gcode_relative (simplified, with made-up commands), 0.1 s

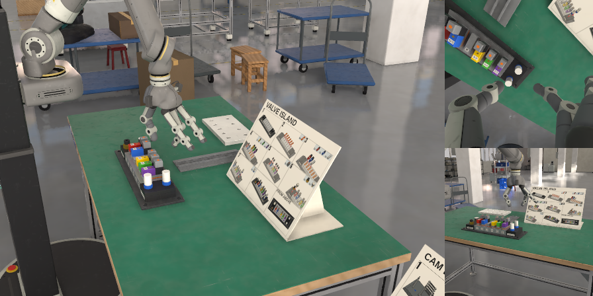R 309 -454 204, 1 0 -100, 48 -88 1, 60, tips 0 -43 176, 30 124 157, 0 40 178, -30 123 158. Base. Camera -180 -1741 809, 43 80 -42, 88 -47 0

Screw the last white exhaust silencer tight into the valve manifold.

G91 G1 X0.0 Y0.0 Z0.0 A0.0 B0.0 C0.0 S60.1
